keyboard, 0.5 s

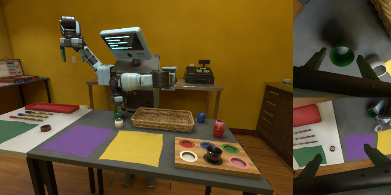R -445 29 923, 0 100 0, 99 0 -13, 110. L -195 380 953, 1 100 -1, 44 -1 -90, 80. Base. Camera 435, 0 27 96, 100 -1 0

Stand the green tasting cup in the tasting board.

L> f7 x27
